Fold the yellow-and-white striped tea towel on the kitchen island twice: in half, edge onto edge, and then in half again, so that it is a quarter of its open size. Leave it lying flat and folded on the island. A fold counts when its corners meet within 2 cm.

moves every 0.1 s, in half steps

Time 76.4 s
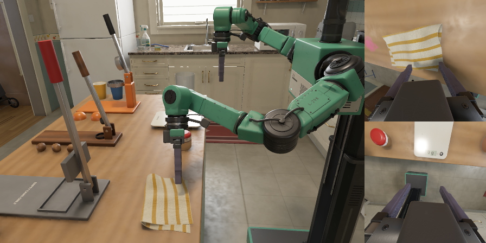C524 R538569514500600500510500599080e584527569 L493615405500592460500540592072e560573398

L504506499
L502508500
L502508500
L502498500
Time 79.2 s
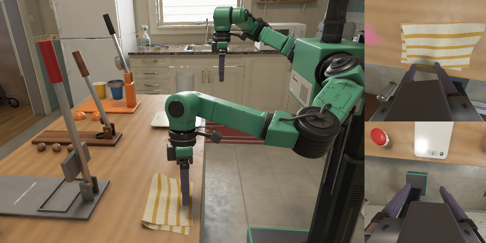C524 R538569514500600500510500599080e584527569 L497613382501599486494514599047e570565379

L498512434522494501500
L500514437520494501500
L500510449516496501500
L500508464510498502500
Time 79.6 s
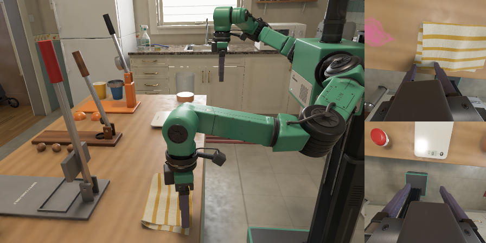C524 R537569514500600500510500599080e584527569 L497616370501600501490499600047e571563378

L501502482
L501498496
hold
L503498504500500500500
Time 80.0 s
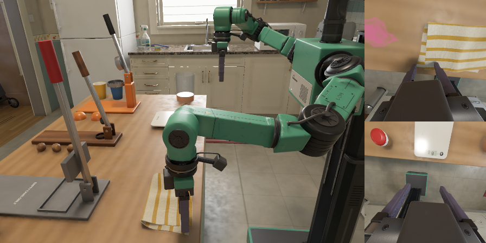C524 R538569514500600500510500599080e584527569 L497616368500600501490499600047e571563378

hold
hold
L502502502
L503506504
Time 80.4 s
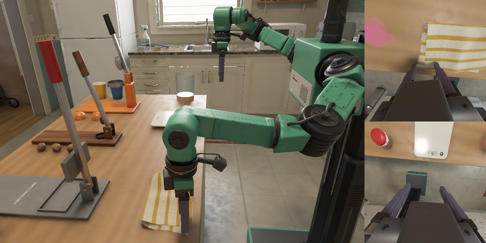C524 R538569514500600500510500599080e584527569 L497617368500600502490498599047e570563378

L503508504
L503508504
L505508503
L504510501
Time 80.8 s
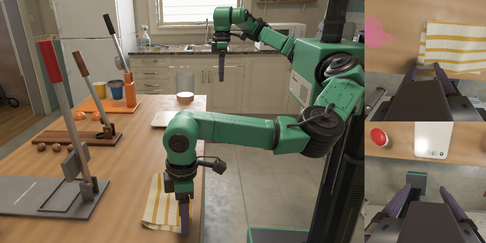C524 R537569514500600500510500599080e584527569 L497619368500600502490498599047e571564378

L502508502
L502508502
L502498502500500500497
hold
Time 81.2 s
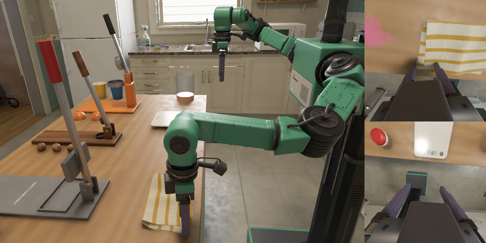C524 R538569514500600500510500599080e584527569 L497620369500600502490498599046e571564378

hold
hold
hold
hold
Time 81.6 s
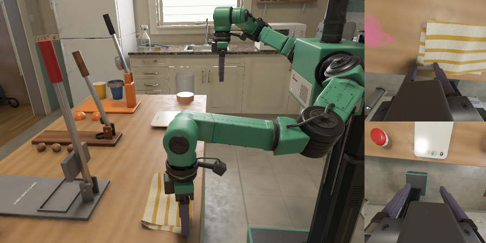C524 R538569514500600500510500599080e584527569 L497620369500600502490498599044e571564378

L502500500
L502502500500500500494
L504502497
L503500495498500500490
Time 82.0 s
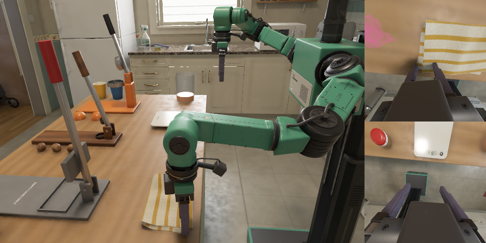C524 R538569514500600500510500599080e584527569 L497620368500600502490498599035e571564378

L503502491498500500490
L503502491500500500490
L505502491
L505502491
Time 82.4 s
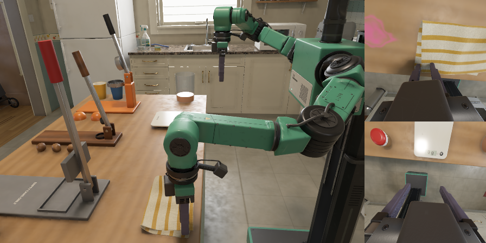C524 R538569514500600500510500599080e584527569 L497620367500600502490498599025e571564378

hold
hold
L502502498
hold
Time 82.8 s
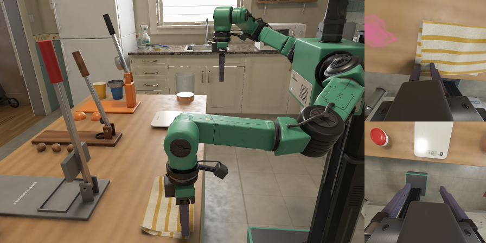C524 R538569514500600500510500599080e584527569 L497620366500600502490498599025e570564378

hold
hold
L502484502
L503468508498500500514
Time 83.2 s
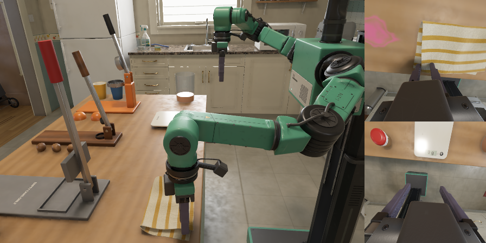C524 R537569514500600500510500599080e584527569 L497618366500600502490498599025e570563378

L505472530
L506484554500502500530
L507492568
L505498572500502500509
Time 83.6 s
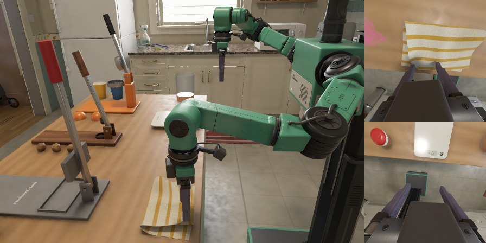C524 R538569514500600500510500599080e584527569 L497615378500600501491499600063e572564377

L504502564500504500500
L503500548
L504498526
L504498510
